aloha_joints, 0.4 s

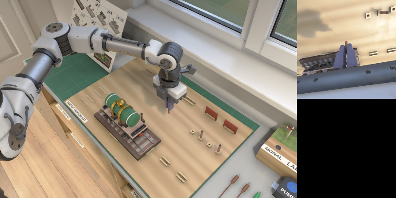R joints -34 91 91 107 -90 -89 116, 697 -160 140, 0 0 -100, -16 -99 0, 5. Torso joints 645. Base. Camera 236 -476 817, 49 44 -75, 62 -78 -5
[-0.602, 1.582, 1.584, 1.873, -1.575, -1.550, 2.030, 0.05, 0.645, 0.000, 0.000, 0.000]

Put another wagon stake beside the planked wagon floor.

[-0.871, 1.647, 1.500, 2.045, -1.674, -1.599, 2.124, 0.00, 0.644, 0.000, 0.000, 0.000]
